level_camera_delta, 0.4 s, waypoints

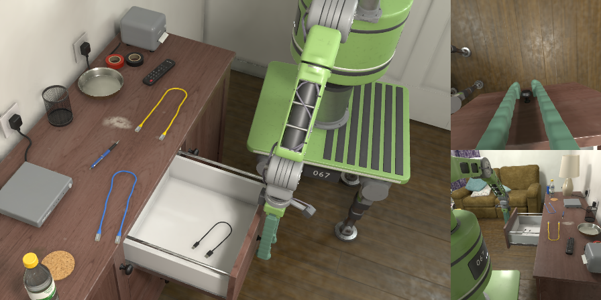R 204 1272 809, -1 100 0, -35 0 -94, 35. Camera 1336, 5 74 67, 100 -7 0

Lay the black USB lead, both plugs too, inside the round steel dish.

R500500500500500500512
